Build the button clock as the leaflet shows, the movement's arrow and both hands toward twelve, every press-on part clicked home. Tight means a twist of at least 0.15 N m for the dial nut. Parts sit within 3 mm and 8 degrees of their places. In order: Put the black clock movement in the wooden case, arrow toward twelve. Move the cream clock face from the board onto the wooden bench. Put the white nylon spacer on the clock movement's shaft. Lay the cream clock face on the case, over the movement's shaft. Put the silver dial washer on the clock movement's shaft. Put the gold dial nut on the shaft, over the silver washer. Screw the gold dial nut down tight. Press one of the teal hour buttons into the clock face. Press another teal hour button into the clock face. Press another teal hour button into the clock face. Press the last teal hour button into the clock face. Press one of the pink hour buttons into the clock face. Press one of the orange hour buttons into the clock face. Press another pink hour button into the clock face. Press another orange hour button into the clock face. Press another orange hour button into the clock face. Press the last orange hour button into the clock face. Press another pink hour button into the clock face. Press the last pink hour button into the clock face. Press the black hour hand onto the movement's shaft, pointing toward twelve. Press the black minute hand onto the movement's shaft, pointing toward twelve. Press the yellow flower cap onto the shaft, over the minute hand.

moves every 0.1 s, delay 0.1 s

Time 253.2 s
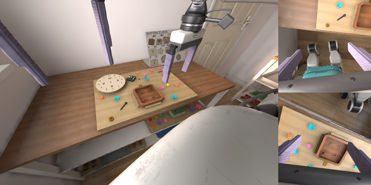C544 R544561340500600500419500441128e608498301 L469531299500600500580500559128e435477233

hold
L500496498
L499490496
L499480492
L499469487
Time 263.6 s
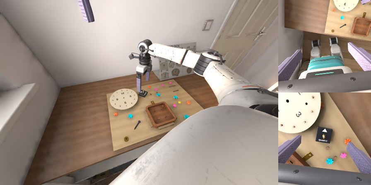C543 R507611379500600500545500589128e569546336 L465507287500600500579500561128e438471224

R500536500500503500500
R500534499500502500460
R500526499500501500479
R500516500
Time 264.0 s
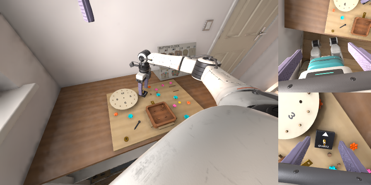C543 R507625379500600500548500588071e568552336 L465507287500600500579500561128e438471224

R500509500
R500504500
hold
hold
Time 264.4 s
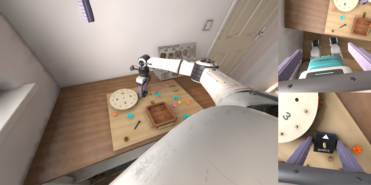C543 R507630379500600500548500588069e567553335 L465507287500600500579500561128e438471224

R500499500500500500479
hold
hold
hold
hold
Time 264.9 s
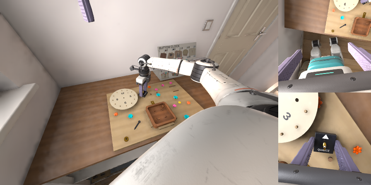C543 R507630379500600500548500588055e567553335 L465507287500600500579500561128e438471224

hold
R500500500500500500491
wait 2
R500492499
R502484495500502500500
R509480483500508500500
R517480469500514500500
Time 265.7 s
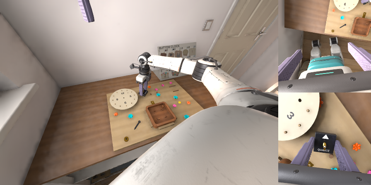C544 R509625377500600500552500585055e569552335 L465506288500600500580500560128e437471226

R522483459499517500500
R524487455499519500500
R525492453499521500500
R525495453498521500500
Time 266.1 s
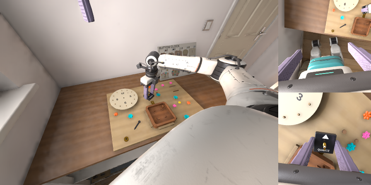C543 R517618359500600502572499569055e585548330 L465507287500600500579500561128e438472224

R525496453498520500500
R524498454499520500500
R521502458499518500500
R518504466498515500500
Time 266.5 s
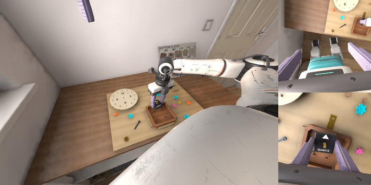C543 R528617339500600501590500544055e600544321 L465507287500600500579500561128e438472224

R511507479498509500500
R504508492499504499500
R501506498
R500502500500500500500
